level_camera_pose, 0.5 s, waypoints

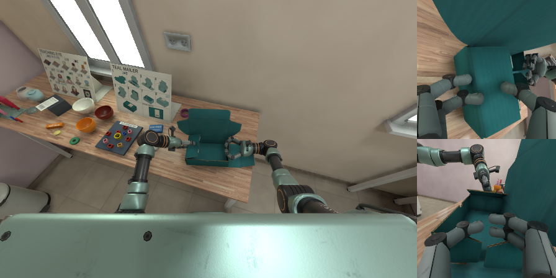R 86 660 367, -100 8 5, 4 -16 99, 7, tips 0 -13 129, 12 11 131, -12 11 130. L -98 657 386, 68 68 29, 74 -62 -27, 35, tips 0 31 132, 12 -30 130, -12 -11 117. Base. Head 0 57. Camera 739, 0 84 54, 100 0 0
R522665342400508505504484599007t500500500i500500500m500500500 L475664347568568529574438473035t500500500i500500500m500500500 B500500500 E500500

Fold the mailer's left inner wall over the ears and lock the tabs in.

R522668341400507505504485599000t500507501i500494500m500494500 L476668346569567528573437472041i500528489m500448513
